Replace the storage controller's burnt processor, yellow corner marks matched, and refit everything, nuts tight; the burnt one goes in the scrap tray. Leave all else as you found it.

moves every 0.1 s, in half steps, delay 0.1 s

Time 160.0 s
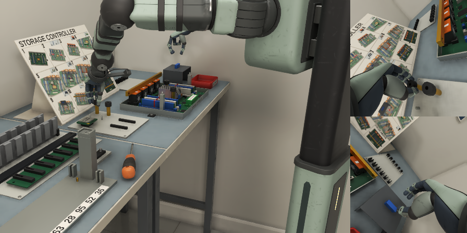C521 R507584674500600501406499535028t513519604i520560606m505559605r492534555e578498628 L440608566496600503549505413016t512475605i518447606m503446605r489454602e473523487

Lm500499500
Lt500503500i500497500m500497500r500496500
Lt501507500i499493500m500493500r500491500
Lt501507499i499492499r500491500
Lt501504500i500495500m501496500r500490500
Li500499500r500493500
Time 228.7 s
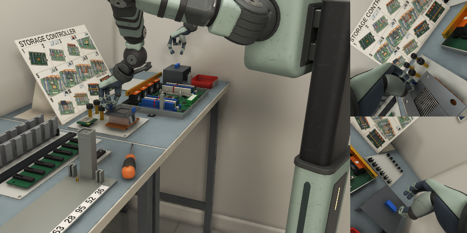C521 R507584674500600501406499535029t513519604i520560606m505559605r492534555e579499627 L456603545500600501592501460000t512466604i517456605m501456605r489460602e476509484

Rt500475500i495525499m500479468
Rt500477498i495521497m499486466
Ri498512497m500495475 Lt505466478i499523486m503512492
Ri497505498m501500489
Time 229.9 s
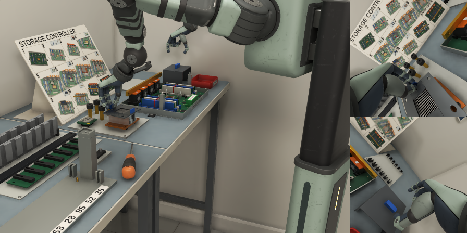C521 R507583674500600501406499535040t513504598i513577603m505536562r492534555e579499627 L456603545500600501592500460001t512468604i517455605m505454606r489460602e476509483

R498502448t500502497i500497494 L491454496t500504499i500495500m499495499r500494500
R497506422t500504498i500499501 L471440491499498502500t501508500i500492500m499491499r500493499
R494508402t500501499i500499499 L446448484498496499500t501512500i500489500m499489500r500483501
R493510393t500500499i500500498 L423478478498494499500t501512501i500488500m500488501r500487500
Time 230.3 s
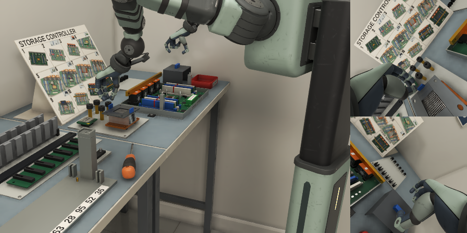C521 R507585663500600501406499535033t513508593i513571594m505536562r492534555e578493624 L453594545499600501592501460009t512471603i517451605m504450604r489455602e477505479

R494512391 L423498478498494499500t500512501i500487500m500488501r500486500
R494512391 L442506483498494499500r500489500
R493512393 L469502491r500492500
R496514392
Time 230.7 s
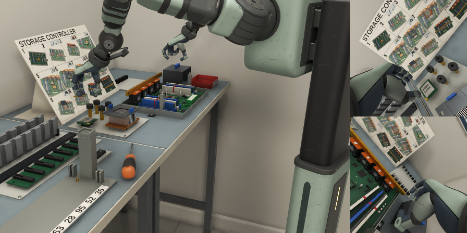C521 R505587640500600502406499535033t513508592i513571592m505536562r492534555e573486615 L437592540501600499594499465036t512485604i517436605m504436605r489439602e478505477

R496526396 L503496499
R495544406
R493564421
R491576439
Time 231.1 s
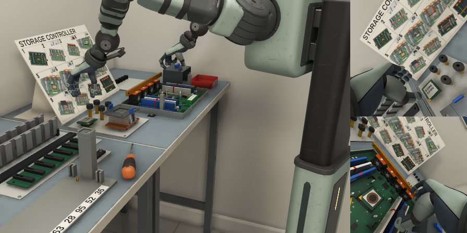C521 R504594617500600502406499535033t513508592i513571592m505536562r492534555e565486605 L436592540501600500594499465040t512487605i517434605m504434605r489434602e478506476

R492570459
R497552473
R501528485
R502508494
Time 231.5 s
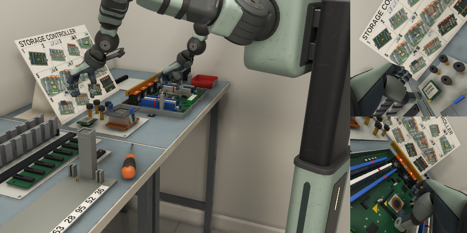C521 R502609607500600501406500534033t513508592i513571592m505536562r492534555e557497602 L436592540501600500594499465040t512487605i517434605m504434605r489434602e477506477

R503500499
hold
hold
hold
hold
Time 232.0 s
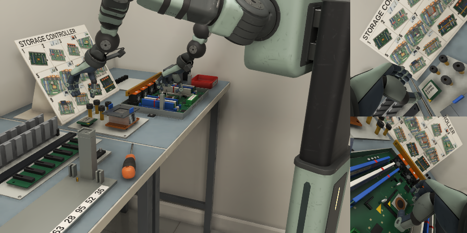C521 R502610606500600502406499534033t513508592i513571592m505536562r492534555e556498601 L436592540501600500594499465040t512487605i517434605m504434605r489434602e478506477

R505498504
hold
R504500501
hold
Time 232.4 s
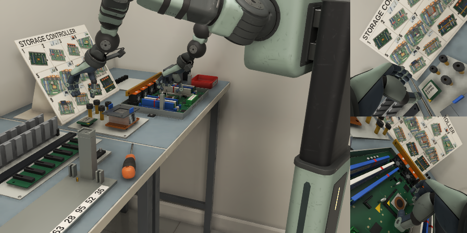C521 R502610606500600502406499534033t513508592i513571592m505536562r492534555e556498602 L436592540501600500594499465040t512487605i517434605m504434605r489434602e478506477

hold
R502506501
R504516501498500499500
R504524500
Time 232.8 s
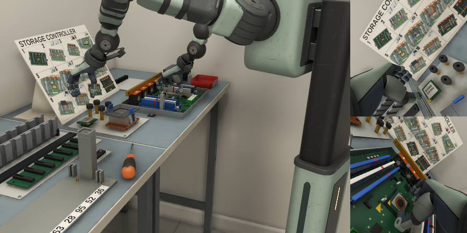C521 R502611607500600501406500534033t513508592i513571592m505536562r492534555e556499602 L436592540501600500594499465040t512487605i517434605m504434605r489434602e478506477

R504530500498500499500
R502526501
R502516501
R504508500
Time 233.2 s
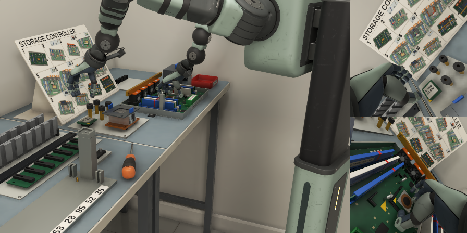C521 R502617607501600500406501534033t513508592i513571592m505536562r492534555e554504603 L436592540501600500594499465040t512487605i517434605m504434605r489434602e477506477

hold
hold
hold
Rt500504499i500496499
Rt500505499i500494499
